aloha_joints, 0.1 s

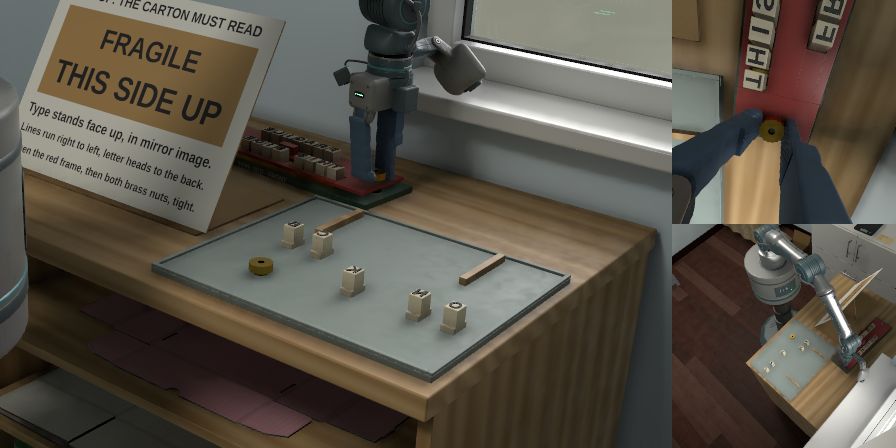R joints -4 73 58 0 49 83, 743 46 39, 0 0 -100, 98 17 0, 28. Torso joints 349. Base. Camera -241 -1151 576, 56 74 -37, 81 -58 6
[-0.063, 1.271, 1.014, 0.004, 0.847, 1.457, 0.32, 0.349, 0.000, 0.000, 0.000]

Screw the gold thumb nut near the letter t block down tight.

[-0.054, 1.263, 1.037, -0.006, 0.827, 1.987, 0.21, 0.349, 0.000, 0.000, 0.000]
